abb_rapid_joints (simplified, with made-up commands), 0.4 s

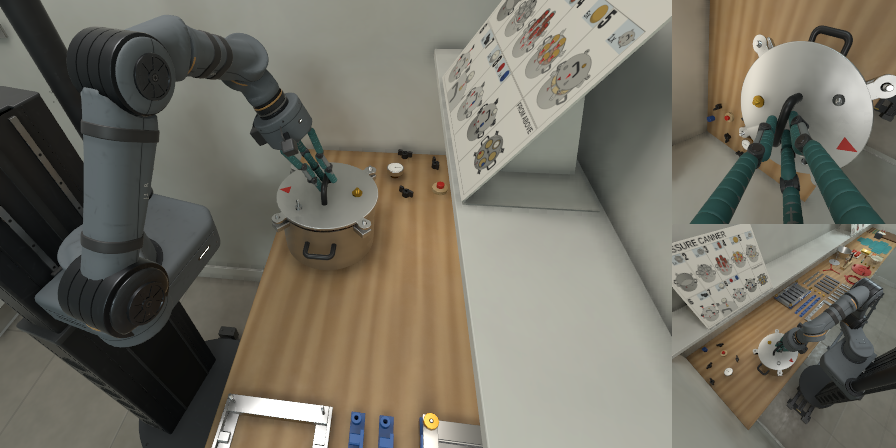R joints 32 -119 26 91 -45 63 -79, 331 348 188, 39 17 -91, -23 -94 -27, 22. Torso joints 712. Base. Camera 597 -248 712, -27 65 -72, 94 34 -4
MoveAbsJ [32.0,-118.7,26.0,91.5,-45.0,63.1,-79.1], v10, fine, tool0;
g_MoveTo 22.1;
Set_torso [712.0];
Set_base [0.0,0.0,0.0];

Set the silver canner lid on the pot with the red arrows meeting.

MoveAbsJ [32.7,-119.6,26.8,92.4,-45.3,61.4,-77.3], v30, fine, tool0;
g_MoveTo 11.2;
Set_base [0.1,-0.1,0.0];
